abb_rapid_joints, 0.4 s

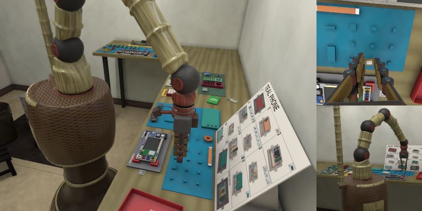R joints 67 21 34 83 0 41 -32, 265 -556 63, 1 -1 -100, -58 -82 1, 19. Torso joints 210. Camera -65 -991 577, 42 75 -51, 88 -48 2
MoveAbsJ [67.3,20.9,34.0,83.0,0.2,41.0,-32.2], vmax, fine, tool0;
g_MoveTo 19.3;
Set_torso [209.5];

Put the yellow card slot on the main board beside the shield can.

MoveAbsJ [70.0,9.7,38.9,96.5,0.3,34.6,-29.5], vmax, fine, tool0;
g_MoveTo 15.0;
